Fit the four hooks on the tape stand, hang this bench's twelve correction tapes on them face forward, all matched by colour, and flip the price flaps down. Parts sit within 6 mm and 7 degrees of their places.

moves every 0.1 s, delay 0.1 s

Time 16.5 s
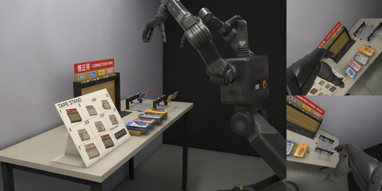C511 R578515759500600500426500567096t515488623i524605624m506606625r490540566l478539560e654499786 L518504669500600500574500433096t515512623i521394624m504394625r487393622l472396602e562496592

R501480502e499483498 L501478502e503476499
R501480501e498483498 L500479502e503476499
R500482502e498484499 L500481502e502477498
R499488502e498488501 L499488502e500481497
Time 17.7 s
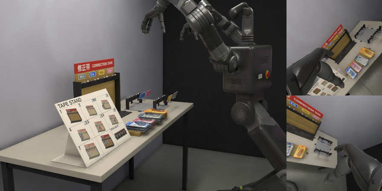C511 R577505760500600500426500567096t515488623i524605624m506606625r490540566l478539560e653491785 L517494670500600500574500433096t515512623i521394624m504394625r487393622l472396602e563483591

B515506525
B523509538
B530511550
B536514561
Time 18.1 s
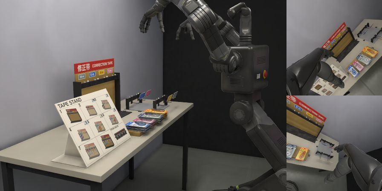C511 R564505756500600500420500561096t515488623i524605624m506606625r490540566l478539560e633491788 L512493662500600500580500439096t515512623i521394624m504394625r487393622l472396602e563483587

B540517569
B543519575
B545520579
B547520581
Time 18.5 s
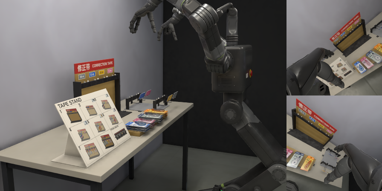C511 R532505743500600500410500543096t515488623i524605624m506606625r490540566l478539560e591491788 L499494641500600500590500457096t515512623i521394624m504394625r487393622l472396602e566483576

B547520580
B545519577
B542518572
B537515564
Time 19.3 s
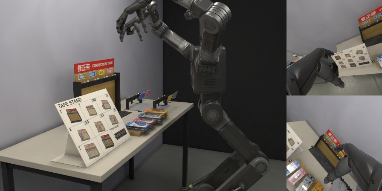C511 R481505702500600501400500507096t515488623i524605624m506606625r490540566l478539560e524491769 L489494595500600501600500493096t515512623i521394624m504394625r487393622l472396602e575483561

hold
hold
hold
hold
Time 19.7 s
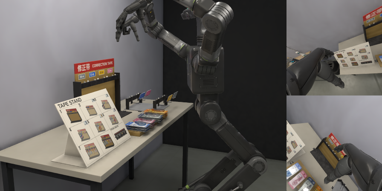C511 R480505700500600500400500505096t515488623i524605624m506606625r490540566l478539560e522491768 L490493593500600500600500495096t515512623i521394624m504394625r487393622l472396602e575483561

hold
hold
hold
R502500501499500499500
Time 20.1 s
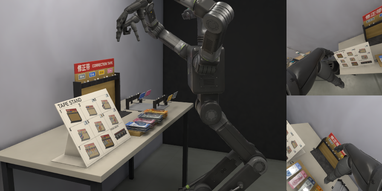C511 R479505700500600501400500505096t515488623i524605624m506606625r490540566l478539560e522491768 L489494593500600501600500495096t515512623i521394624m504394625r487393622l472396602e575483561

R504501500497499498500
R505503498495498497500e501501504
R505505496494498495500e502501505
R507506494493497494500e502501505
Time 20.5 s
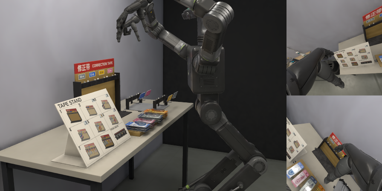C511 R481506699504600496400504503096t515488623i524605624m506606625r490540566l478539560e523491769 L490494593500600500600500495096t515512623i521394624m504394625r487393622l472396602e575483561

R509507491491497492500e501503505
R511506490489497491500e501504507
R513506490487497489500e501505508
R515505488485497488500e502506510
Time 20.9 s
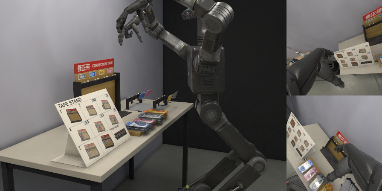C511 R485509694515597483401515498096t515488623i524605624m506606625r490540566l478539560e523493772 L490494593500600501600500495096t515512623i521394624m504394625r487393622l472396602e575483561

R518504487483497486500e502506510
R520501486482498485500e503506511
R522497485480499483500e503507512
R523493485478499480500e504508513
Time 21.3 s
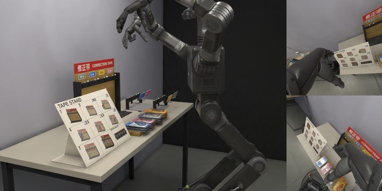C511 R493510687534586462406533489096t515488623i524605624m506606625r490540566l478539560e524495777 L490494593500600501600500495096t515512623i521394624m504394625r487393622l472396602e575483561

R523488486477500478500e504509514
R522483487476502477500e505510515
R521476489474503475500e506509515
R518471491473504472500e507510516
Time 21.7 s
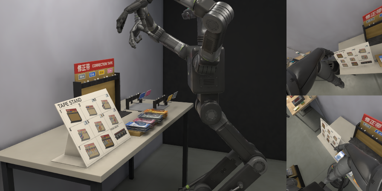C511 R503504680556555438419554475096t515488623i524605624m506606625r490540566l478539560e526499782 L490494593500600501600500495096t515512623i521394624m504394625r487393622l472396602e575483561

R513465495473506470500e506511515
R508460499472507467500e507512516
R500456505472508466500e508513517
R492454510472510463500e509513517
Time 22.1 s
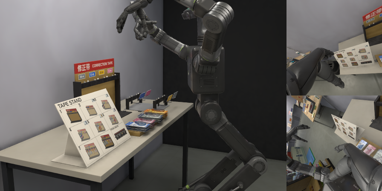C511 R508487677562501422444570457096t515488623i524605624m506606625r490540566l478539560e529503789 L490494593500600501600500495096t515512623i521394624m504394625r487393622l472396602e575483561

R483455516472511461500e510513517
R474457523472511459500e512512517
R465461530473511457500e511514516
R457469536474512455500e512514516
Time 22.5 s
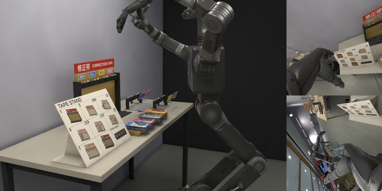C511 R499467684534443425476572435096t515488623i524605624m506606625r490540566l478539560e534508795 L490494593500600501600500495096t515512623i521394624m504394625r487393622l472396602e575483561

R450478541474512454500e513513516
R446490546475512453500e514514516
R445503549475512452500e514515515
R444516551476511451500e515515515
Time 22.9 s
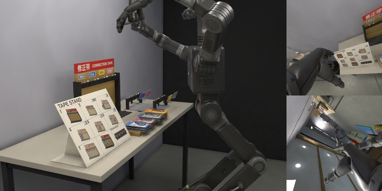C511 R477458702475417450504550414096t515488623i524605624m506606625r490540566l478539560e539513801 L490494593500600501600500495096t515512623i521394624m504394625r487393622l472396602e575483561

R447529552476510450500e516513514
R453541550477509450500e516512513
R460553547478508449500
R470560542479507450500
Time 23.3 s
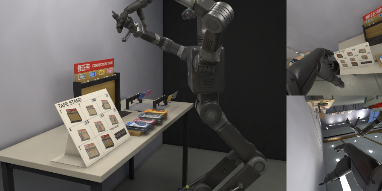C511 R454473723418445482513512402096t515488623i524605624m506606625r490540566l478539560e546518807 L490493593500600500600500495096t515512623i521394624m504394625r487393622l472396602e575483561

R480567538479506450500e517513511
R491570533480506452500
R501573536482507452500
R508572553487510456500
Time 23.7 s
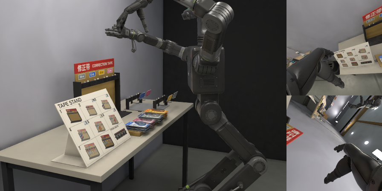C511 R446503739400508498500477403096t515488623i524605624m506606625r490540566l478539560e553523811 L490494593500600500600500495096t515512623i521394624m504394625r487393622l472396602e575483561

R515568573495514462500 L501499501
R523561584501514468500
R533554582502512471500
R541550574502510472500
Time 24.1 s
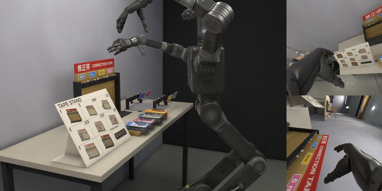C511 R454533769418556513470477407096t515488623i524605624m506606625r490540566l478539560e569530816 L490493594500600500600500495096t515512623i521394624m504394625r487393622l472396602e575483561

R548544563501507474500
R552537554500504476500
R555531547499503477500
R555525540498501479500e532504499
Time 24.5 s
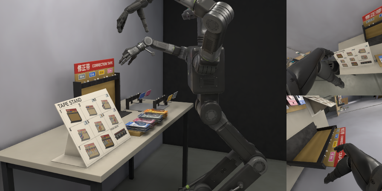C511 R476551794444581519456490411096t515488623i524605624m506606625r490540566l478539560e585534818 L490493594500600500600500495096t515512623i521394624m504394625r487393622l472396602e575483561

R554519533497500482500e532500498 Le501498500
R553514527497499484500e530498496
R550511521497499485500
R545506517497498487500
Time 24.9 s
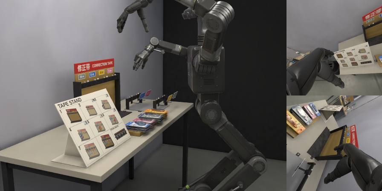C511 R499560807465593514455497411096t515488623i524605624m506606625r490540566l478539560e598534817 L490493594500600500600500495096t515512623i521394624m504394625r487393622l472396602e575483561

R541503515497498489500
R536501513497498491500 L498500499
R531500510498498493500
R525500508498499494500e513494496
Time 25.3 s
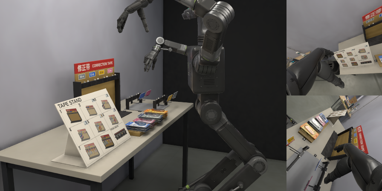C511 R517561813478597509458499409096t515488623i524605624m506606625r490540566l478539560e606534815 L490493594500600500600500495096t515512623i521394624m504394625r487393622l472396602e575483561

R520499507499499495500e510495497
R515499505
R509498503500499498500
hold
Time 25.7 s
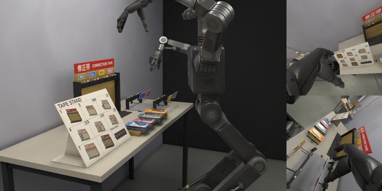C511 R525561815483598507459500409096t515488623i524605624m506606625r490540566l478539560e610533814 L490493594500600500600500495096t515512623i521394624m504394625r487393622l472396602e575483561

hold
R499500499
hold
hold
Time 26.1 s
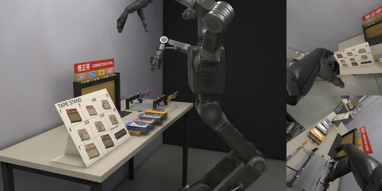C511 R526561815484598507459500409096t515488623i524605624m506606625r490540566l478539560e610533814 L490493594500600500600500495096t515512623i521394624m504394625r487393622l472396602e575483561

hold
hold
R498499499
R497498499
hold
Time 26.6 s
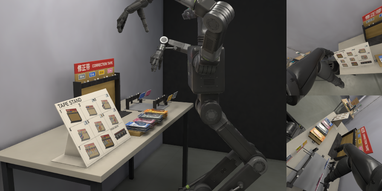C511 R526561815484598507459500409096t515488623i524605624m506606625r490540566l478539560e610533814 L490493594500600500600500495096t515512623i521394624m504394625r487393622l472396602e575483561

hold
hold
R505511501500501500500t500505501i500491501m500494500
R511524503500503500500t500511501i500486501m500489500
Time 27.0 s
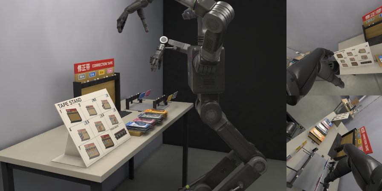C511 R526562815484598507459500409096t515489623i524603625m506605625r490540566l478539560e610533813 L490493594500600500600500495096t515512623i521394624m504394625r487393622l472396602e575483561

R518538506500504500500t500511501i500486501m500488500
R521547508500505500500t500513500i500489500m500488500
R524552509500505500500t500512500i500489500m500488500
R524552509500506500500t500513500i500489500m500488500
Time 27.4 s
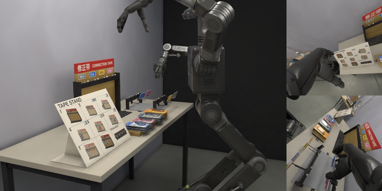C511 R535580819485598508453500412069t515504624i524586626m506590625r490540566l478539560e620533809 L490493594500600500600500495096t515512623i521394624m504394625r487393622l472396602e575483561

R523551508500506500500t500513500i500489500m500488500
R522548507500505500500t500512500i500488500m500488500
R518537506500504500500t500510500i500488500m500488500
R511522504t500509500i500487500m500488500
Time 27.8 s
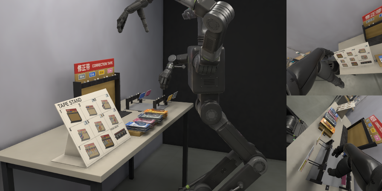C511 R544600822485599509447500415040t515519624i524572626m506575625r490540566l478539560e626534806 L490493594500600500600500495096t515512623i521394624m504394625r487393622l472396602e575483561

R505511502t500509500i500494500m500489500
R502506500501501500500t500509500i500495500m500495500
Rt500503500m500496500
R499500499t500504500
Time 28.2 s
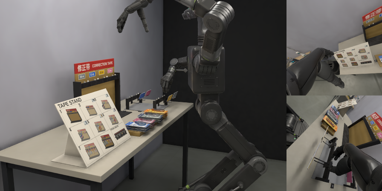C511 R546603822485598510445500416022t515528624i524564626m506565625r490540566l478539560e627534805 L490493594500600500600500495096t515512623i521394624m504394625r487393622l472396602e575483561

Rt500502499i500498499m500497499r500501499
Rt500507498i499496498m500496498r500501498l501500498
Rt500501500i500500499m500499500r500501500l501500500
Ri500502501m500501501
Rr500500501l500500501
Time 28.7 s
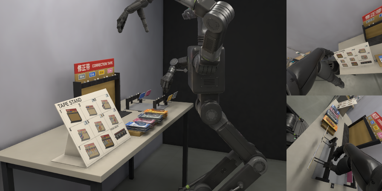C511 R546603823485598510445500416015t515532624i523561624m506562625r490541565l479539559e627534805 L490493594500600500600500495096t515512623i521394624m504394625r487393622l472396602e575483561

hold
hold
hold
R500507500
R500516500499500499500
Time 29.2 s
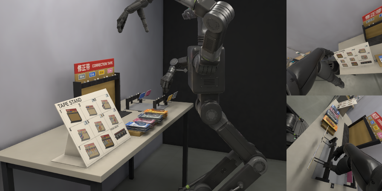C511 R546604823485598510445500416018t515530624i523563626m506563626r490541566l479539560e627535805 L490493594500600500600500495096t515512623i521394624m504394625r487393622l472396602e575483561

R500524500
R499527500
R500525500
R500518499
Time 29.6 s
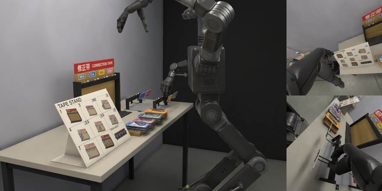C511 R546615823486599509445500416018t515530624i523563626m506563626r490541566l479539560e624537807 L490493594500600500600500495096t515512623i521394624m504394625r487393622l472396602e575483561

R500509499
R499503499
hold
Rt500503500i500496500m500497500
Rt500505500i500494500m500495500
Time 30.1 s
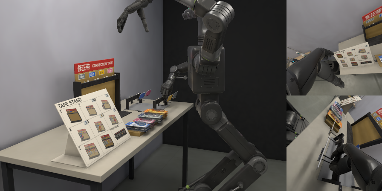C511 R546617823486599509445500416018t515530624i523563626m506563626r490541566l479539560e624537807 L490493594500600500600500495096t515512623i521394624m504394625r487393622l472396602e575483561

Rt500505500i500493500m500494500
Rt500505500i500493500m500494500
Rt500504500i500493500m500494500
Rt500504500i500494499m500494499
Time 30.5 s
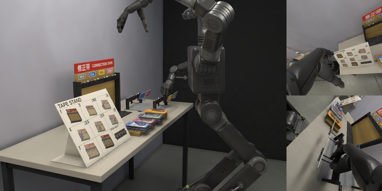C511 R546617823486599509445500416005t515536624i524556626m506556626r490541566l479539560e624537807 L490493594500600500600500495096t515512623i521394624m504394625r487393622l472396602e575483561

R499497499t500504500m500495500
R499489499t500505500
R499480500t500505500e507499496
R497469500t500504498i499498499m500498498r500500499
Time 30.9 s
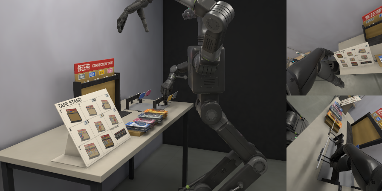C511 R546615823486599509445500416000t515540625i524551625m506551626r490541566l479539560e625537807 L490493594500600500600500495096t515512623i521394624m504394625r487393622l472396602e575483561

R495461499t501508497i499495499m500496497r500500497l500500498
R491453497t501513494i498492497m500493495l501500497
R487448494t501510496i499494498m500495498r500500497
R480449486t501511495i498494497m499495497r500500497l501501497
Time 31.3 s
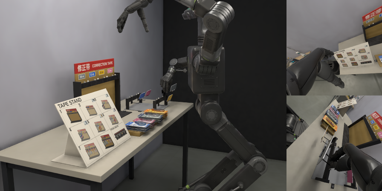C511 R544598822486599509445500416000t515542624i524549625m507550624r490540564l479539558e627534806 L490493594500600500600500495096t515512623i521394624m504394625r487393622l472396602e575483561

R475454477t501511496
R470464467i498494497m499495497r500500497l501500498
R468473460t501509497i499495498m500496498r500500497l500500498
R467481456l500500498
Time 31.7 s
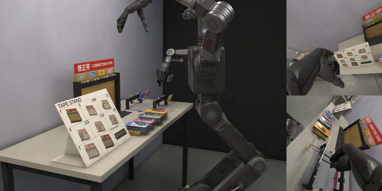C511 R534581812486599509445500416000t515543623i523549625m506549624r490540560l479540555e622531808 L490493594500600500600500495096t515512623i521394624m504394625r487393622l472396602e575483561

R467485454r500501497l500500498
R467487453500501500500t501508497l500501498
R468488453i498496499m499497499
R467488452t501506498r500501498
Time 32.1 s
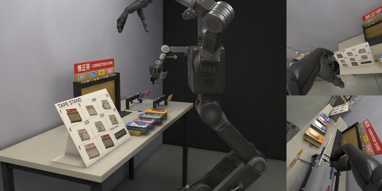C511 R521575794487599509445501417000t515542623i524549625m506550624r490541557l479540552e612530813 L490493594500600500600500495096t515512623i521394624m504394625r487393622l472396602e575483561

R467489452t501507497l500501499
R467489452r500501499
R467489453t501508497i499495498m500496498r499502499
R467488453500501501500
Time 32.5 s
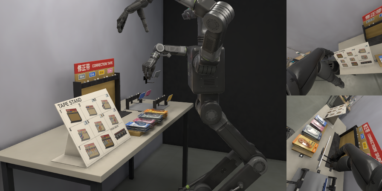C511 R508571774487599509445501417000t515542623i523550625m505549625r490542556l478541551e594532817 L490493594500600500600500495096t515512623i521394624m504394625r487393622l472396602e575483561

R467488453
R468488452t501509497
R467488452t501510497i498495498e437503493
R467489452
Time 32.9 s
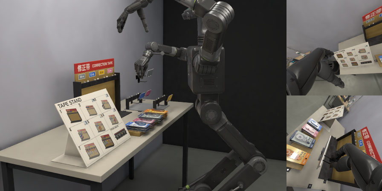C511 R495567755486599510444500417000t515542623i524549625m506549624r490543556l478542551e569535817 L490493594500600500600500495096t515512623i521394624m504394625r487393622l472396602e575483561

R467488453500501500500m500496498
R468489453t502511496i499494498
R468488453t502512495i499494497m500495497
R469489454i498493497
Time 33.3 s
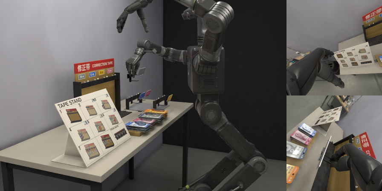C511 R481562736487599510443501418000t515542624i524550625m506549625r490543556l478542551e544534808 L490493594500600500600500495096t515512623i521394624m504394625r487393622l472396602e575483561

R468488453
R468488453500501501500e454490463
R468489454e460488463
R465490456
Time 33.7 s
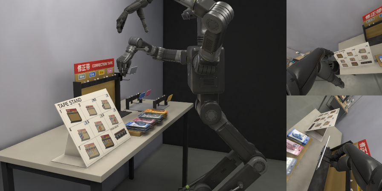C511 R468558717487599510443501418000t515543623i523550625m506549624r490543556l478542551e525531793 L490493594500600500600500495096t515512623i521394624m504394625r487393622l472396602e575483561

R462492460
R456496467
R451500475
R447505485
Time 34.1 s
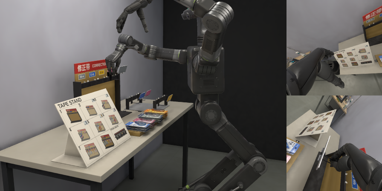C511 R451556701487599510443501418000t515543623i523550625m506549624r490543556l478542551e512529775 L490494593500600500600500495096t515512623i521394624m504394625r487393622l472396602e575483561

R446507493
R452508498
R461507501e490499471
R473505502
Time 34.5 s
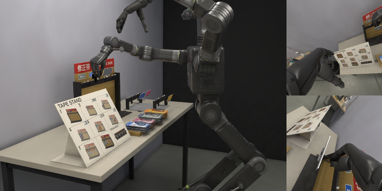C511 R431559697488599510443501418000t515543623i523550625m506549624r490543556l478542551e505530760 L489494593500600500600500495096t515512623i521394624m504394625r487393622l472396602e575483561

R483502503
R492502502
R496500502
hold
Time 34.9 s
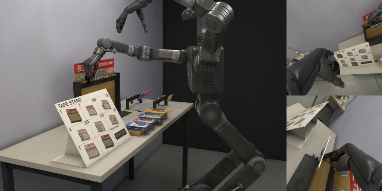C511 R424560697487599510443501418000t515543623i523550625m506549624r490543556l478542551e504529756 L489494593500600501600500495096t515512623i521394624m504394625r487393622l472396602e575483561

hold
hold
hold
hold
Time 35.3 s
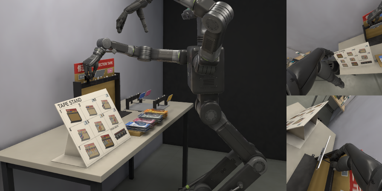C511 R423560697486599510443500418000t515543623i523550625m506549624r490543556l478542551e504529756 L489494593500600501600500495096t515512623i521394624m504394625r487393622l472396602e575483561

hold
hold
hold
hold
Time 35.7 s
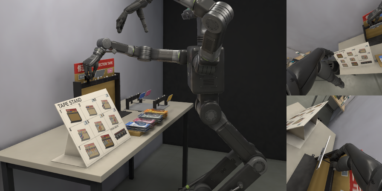C511 R423560697486599510443500418000t515543623i523550625m506549624r490543556l478542551e504529756 L489494593500600501600500495096t515512623i521394624m504394625r487393622l472396602e575483561

R503498502
R503498503
hold
hold
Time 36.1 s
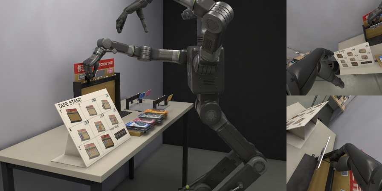C511 R424560698486599510443500418000t515543623i523550625m506549624r490543556l478542551e504529757 L489494593500600501600500495096t515512623i521394624m504394625r487393622l472396602e575483561

hold
R498503503500499501500
R496507504501498501500
R496510504501498501500
